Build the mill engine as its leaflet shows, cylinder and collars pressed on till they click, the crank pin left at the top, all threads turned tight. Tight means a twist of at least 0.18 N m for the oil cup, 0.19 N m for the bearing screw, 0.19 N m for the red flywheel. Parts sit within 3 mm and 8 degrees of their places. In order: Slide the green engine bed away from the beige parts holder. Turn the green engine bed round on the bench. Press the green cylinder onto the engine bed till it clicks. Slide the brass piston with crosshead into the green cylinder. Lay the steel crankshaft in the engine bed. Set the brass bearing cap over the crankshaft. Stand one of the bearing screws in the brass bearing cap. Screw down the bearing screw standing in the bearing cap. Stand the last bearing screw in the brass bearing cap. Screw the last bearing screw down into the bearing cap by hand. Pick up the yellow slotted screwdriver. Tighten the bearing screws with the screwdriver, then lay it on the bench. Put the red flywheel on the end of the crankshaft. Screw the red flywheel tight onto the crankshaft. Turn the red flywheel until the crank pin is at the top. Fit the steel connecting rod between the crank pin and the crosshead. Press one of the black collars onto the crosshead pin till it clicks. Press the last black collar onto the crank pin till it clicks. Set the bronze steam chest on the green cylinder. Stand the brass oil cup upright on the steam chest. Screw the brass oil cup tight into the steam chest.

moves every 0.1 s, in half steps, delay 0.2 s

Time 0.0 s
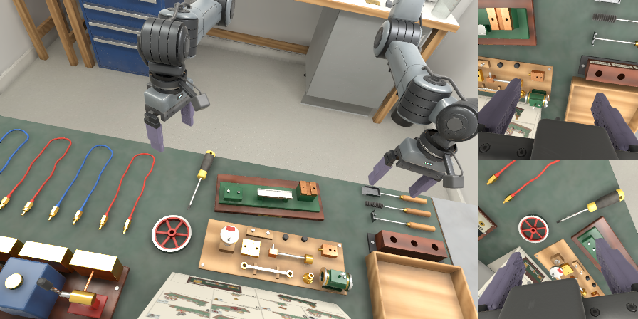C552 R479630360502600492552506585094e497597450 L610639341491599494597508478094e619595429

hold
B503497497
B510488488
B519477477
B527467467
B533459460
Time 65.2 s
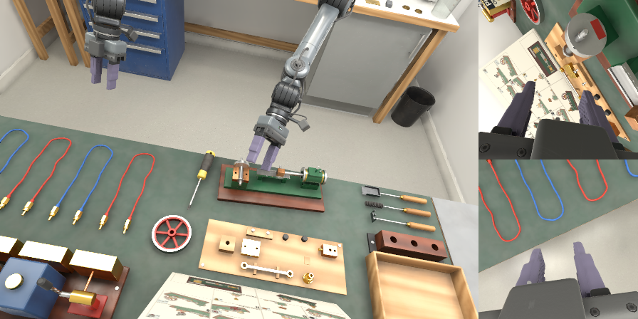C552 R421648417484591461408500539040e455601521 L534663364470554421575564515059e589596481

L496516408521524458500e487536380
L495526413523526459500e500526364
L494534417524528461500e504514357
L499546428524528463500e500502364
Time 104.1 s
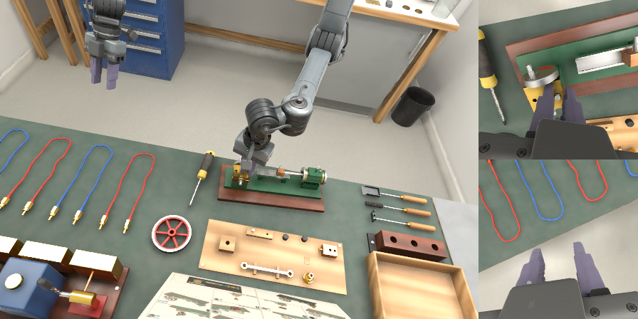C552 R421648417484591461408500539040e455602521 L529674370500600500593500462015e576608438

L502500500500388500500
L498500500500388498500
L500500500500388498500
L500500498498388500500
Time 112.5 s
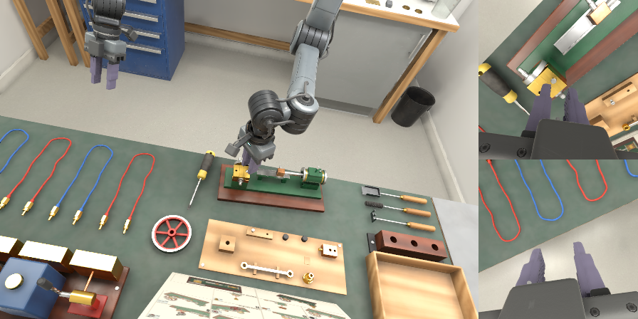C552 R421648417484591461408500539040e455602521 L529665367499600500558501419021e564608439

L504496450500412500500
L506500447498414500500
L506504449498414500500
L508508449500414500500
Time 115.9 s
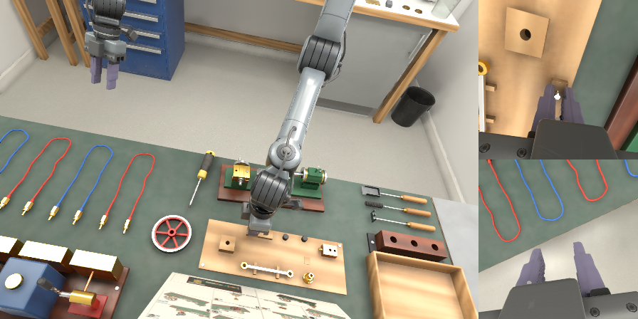C552 R421648417484591461408500539040e455602521 L534690331500600501507499600008e564602410

hold
L500494500
L500484502
L499472502500492500500
L497462505500478500500
L495454514500456500500
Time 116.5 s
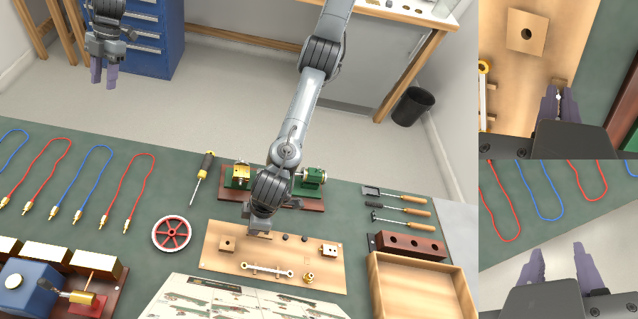C552 R421648417484591461408500539040e455602521 L534688332500600500508499600008e565603411

L494452526500438500500
L489456538500424498500
L485460547500416498500
L482464554500412500500
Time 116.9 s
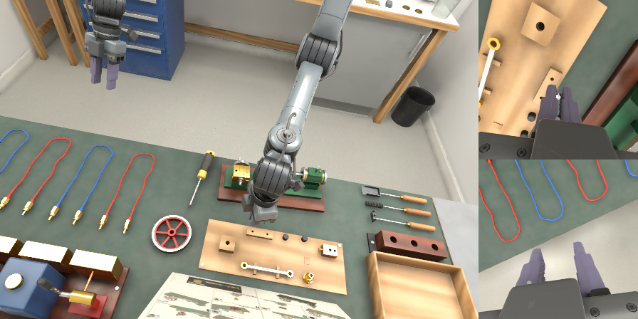C552 R421648417484591461408500539040e455602521 L533678335500600500477500597008e564605418

L481468558500412500500
L479472559502414500500
L481478558502414500500e517504512
L481482558500414500500e520502505
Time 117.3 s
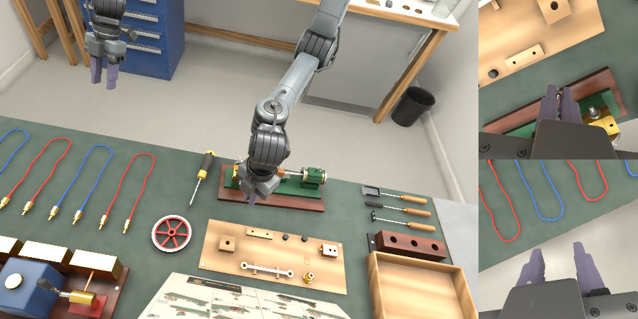C552 R421648417484591461408500539040e455602521 L530671344500600500427500569008e566607427

L480486561500414500500
L483492556502412500500
L484498551502412500500
L486508543500416500500
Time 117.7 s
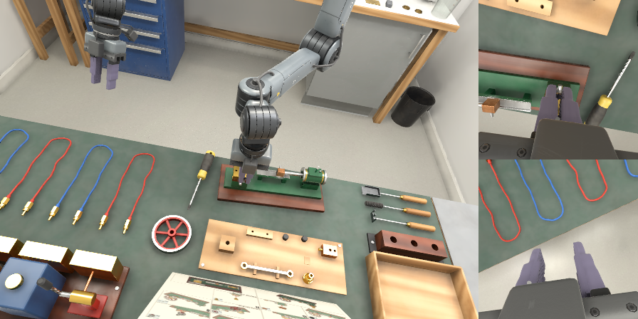C552 R421648417484591461408500539040e455602521 L524666359500600500400500502008e571608429

L490516533500424500500e494502516
L493516522502442500500e491502521
L497514513500462500500e492502518
L497508505500482500500e493502512
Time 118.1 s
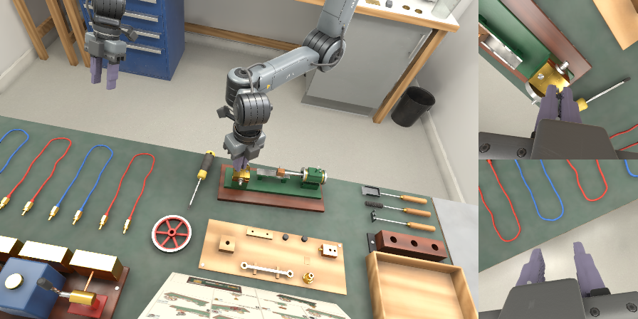C552 R421648417484591461408500539040e455602521 L521667369500600500418500442008e572608431

L499502502500494500500e497500505
hold
hold
L500502498498502500500
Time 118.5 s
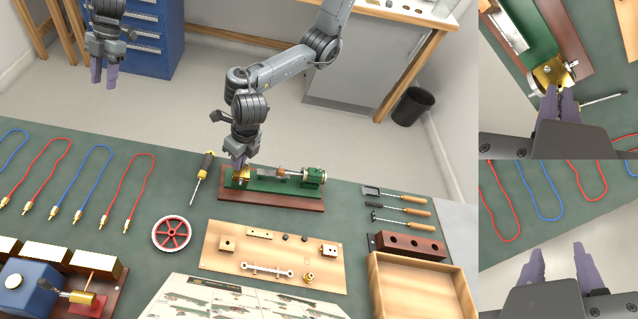C552 R421648417484591461408500539040e455601521 L521669370500600500430500428008e571608433

hold
L500502498498500500500
L501502496496500501500
hold
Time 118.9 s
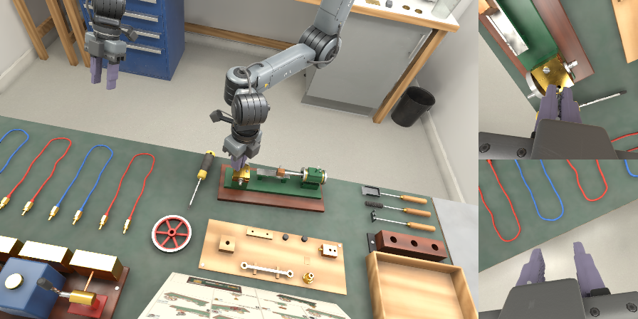C552 R421648417484591461408500539040e455601521 L521669370500600500430500429008e570608434

hold
hold
hold
hold
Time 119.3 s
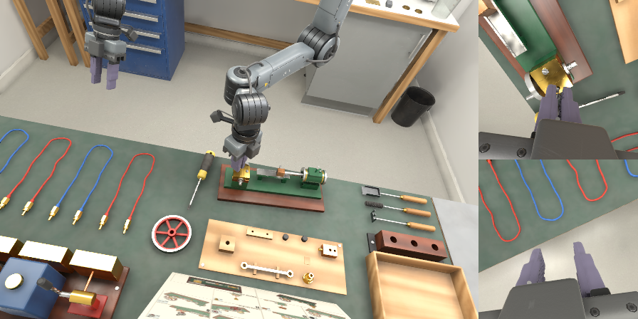C552 R421648417484591461408500539040e455601521 L521669370499600498430498429008e570608435

L498500499500498500500
L498502499
hold
hold
hold
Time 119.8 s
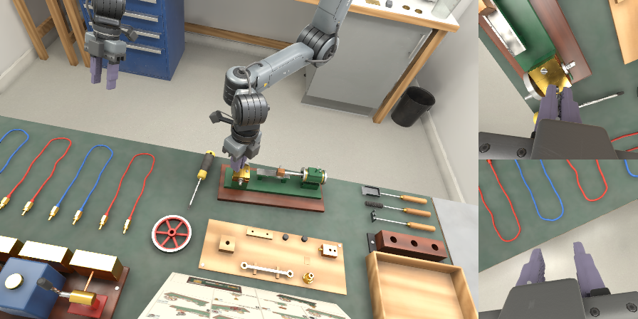C552 R421648417484591461408500539040e455601521 L520669369499600498430498428008e569608435

L500502502
L500504502
L500506502
L500508502
L500510502
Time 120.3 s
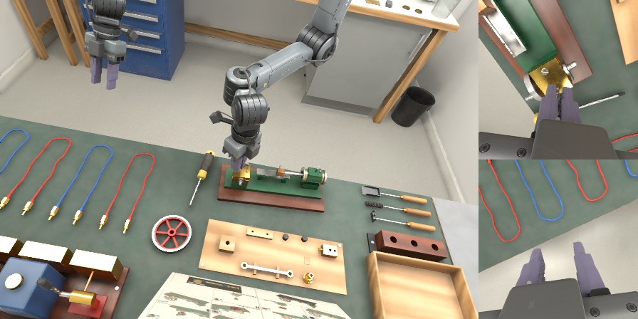C552 R421648417484591461408500539040e455601521 L521670370499600498430498428008e569608436

L500510502
L500510500
L500508500
L500506500
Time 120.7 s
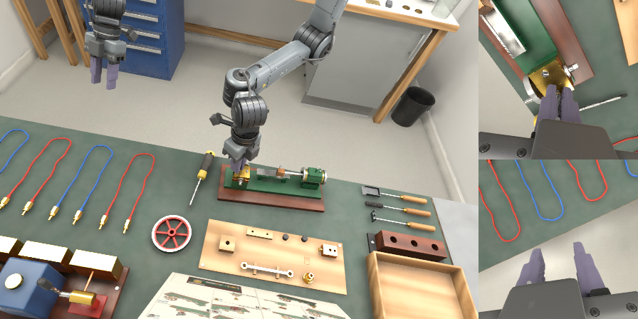C552 R421648417484591461408500539040e455601521 L521672370499600498430498428008e567608438

hold
hold
L500500500502500500510
L500500500502500500507
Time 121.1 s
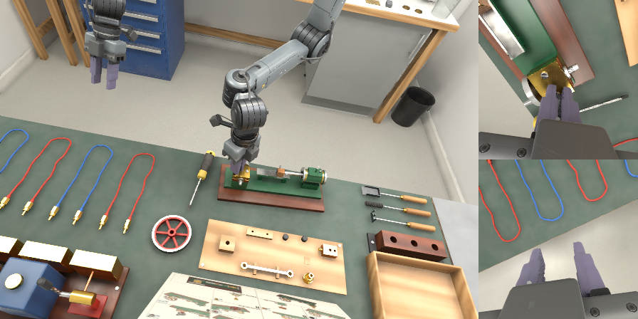C552 R421648417484591461408500539040e455601521 L521673370499600498430498428008e565608439

hold
hold
hold
L500500502501500498500
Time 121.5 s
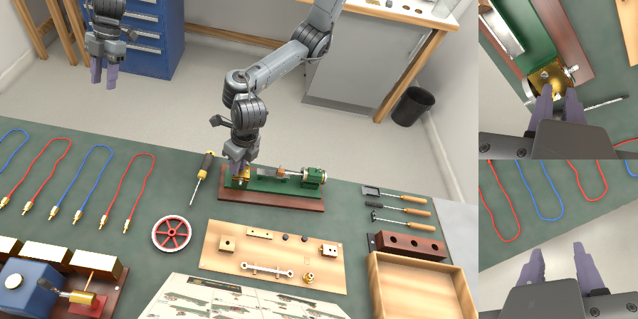C552 R421648417484591461408500539040e455601521 L521673370499600499430499428018e565608439

L499500502503494497500
L500500500502462500500
L498500500500426502500e487500497
L498500500500410500500e496500499
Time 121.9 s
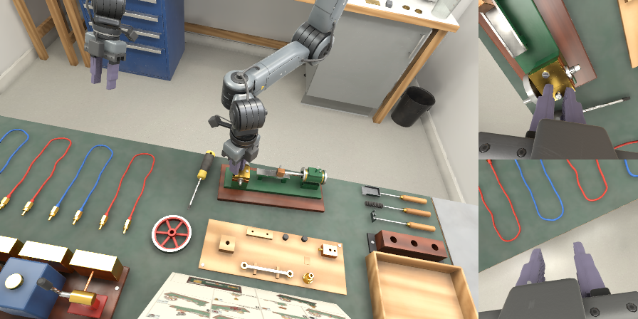C552 R421648417484591461408500539040e455601521 L521673370501600500435501424015e566608437

L500500500500408500485e500500500
L500500500500408500500e499500502
L500500502500414500500e496500501
L500500500500448500500
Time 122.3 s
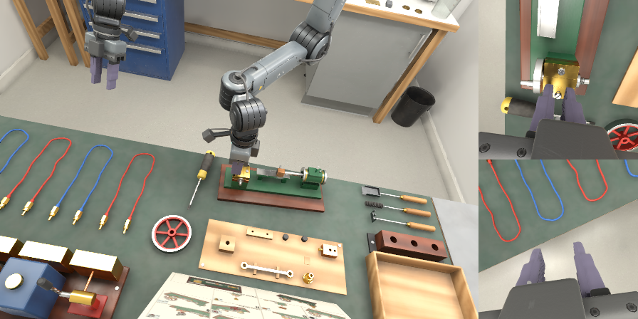C552 R421648417484591461408500539040e455602521 L520673370500600500496500400015e564608437

L499500502500482500500
hold
L500500502500508500500
L500500502500550500500
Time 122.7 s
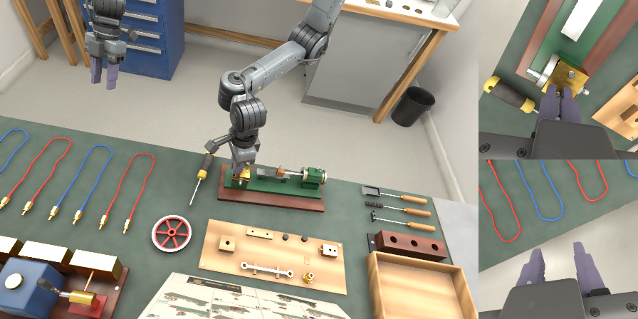C552 R421648417484591461408500539040e455602521 L520673370500600500528500404008e563608437

L500500502500592500500
L500500502502612500500
L500500502502616500500
L500500502500616500500
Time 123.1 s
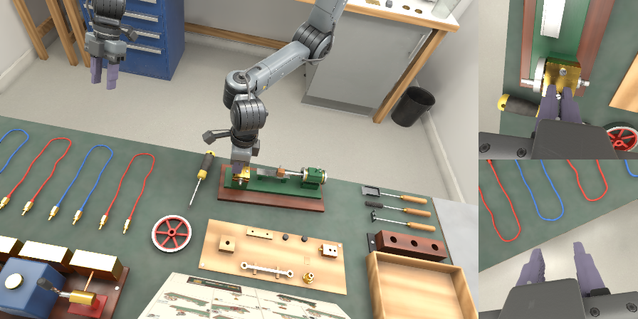C552 R421648417484591461408500539040e455602521 L520673370500600500483500401008e566608438

L500500502500616500500
L500500502500618500500
L500500502500618500500
L500500502500618498500
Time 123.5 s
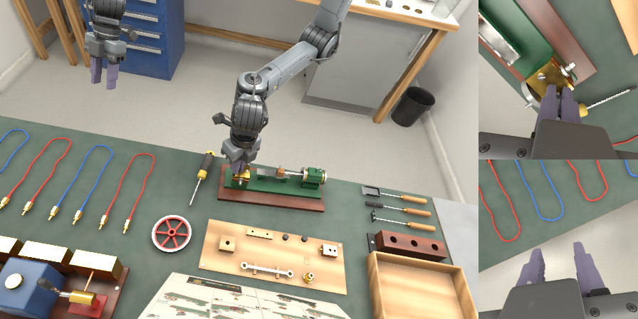C552 R421648417484591461408500539040e455602521 L520673370500600500414500449008e572608440

L500500502500616498500
L500500500500616500500
L500500500500616500500
L500500500500614500500
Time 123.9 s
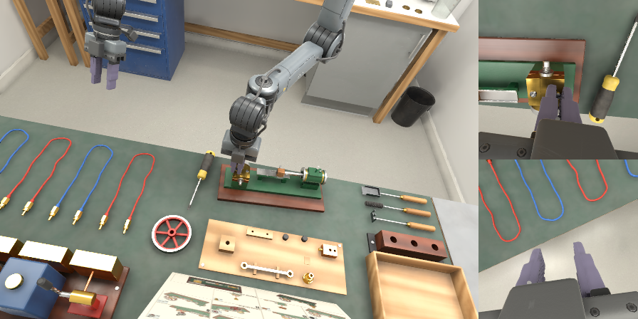C552 R421648417484591461408500539040e455602521 L520673370500600500406501533008e575608441

L500502500500614500500
L500502500500614498500
L500502500500612500500
L498502500500614500500
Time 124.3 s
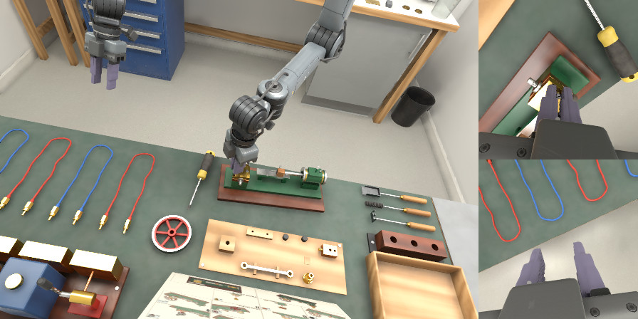C552 R421648417484591461408500539040e455602521 L520673370500600499465501594008e576608441

L498502500500614500500
L498502500500614500500
L498502500500612500500
L498502500500612500500
